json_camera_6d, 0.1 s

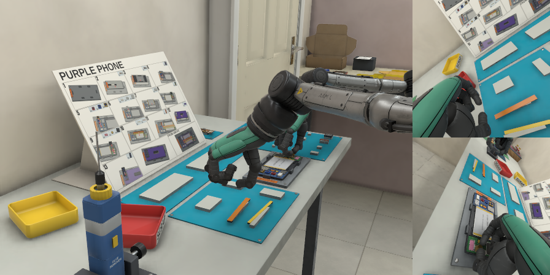R 227 50 1119, -1 95 31, -72 21 -66, 0, tips 17 35 106, 19 56 107, 7 44 69, -10 41 61, -21 40 55. L 47 96 784, 0 95 32, 94 12 -33, 6, tips 18 -32 106, 18 -62 108, 7 -44 74, -10 -40 66, -21 -39 60. Base. Camera 1263, 1 -95 -31
{"right": {"position": [0.227, 0.050, 1.119], "rotation": [0.695, 0.233, -0.680, -0.719, 0.209, -0.663], "gripper": 0.000, "thumb": [0.017, 0.035, 0.106], "index": [0.019, 0.056, 0.107], "middle": [0.007, 0.044, 0.069], "ring": [-0.010, 0.041, 0.061], "little": [-0.021, 0.040, 0.055]}, "left": {"position": [0.047, 0.096, 0.784], "rotation": [0.354, -0.295, 0.888, 0.935, 0.116, -0.334], "gripper": 0.006, "thumb": [0.018, -0.032, 0.106], "index": [0.018, -0.062, 0.108], "middle": [0.007, -0.044, 0.074], "ring": [-0.010, -0.040, 0.066], "little": [-0.021, -0.039, 0.060]}, "base": [0.000, 0.000, 0.000]}

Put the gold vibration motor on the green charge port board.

{"right": {"position": [0.227, 0.050, 1.119], "rotation": [0.698, 0.238, -0.675, -0.716, 0.208, -0.667], "gripper": 0.000, "thumb": [0.017, 0.035, 0.105], "index": [0.019, 0.055, 0.107], "middle": [0.006, 0.044, 0.069], "ring": [-0.010, 0.041, 0.061], "little": [-0.021, 0.040, 0.056]}, "left": {"position": [0.047, 0.096, 0.784], "rotation": [0.354, -0.295, 0.888, 0.935, 0.116, -0.334], "gripper": 0.006, "thumb": [0.018, -0.032, 0.107], "index": [0.018, -0.062, 0.108], "middle": [0.007, -0.043, 0.074], "ring": [-0.010, -0.040, 0.066], "little": [-0.021, -0.039, 0.060]}, "base": [0.000, 0.000, 0.000]}
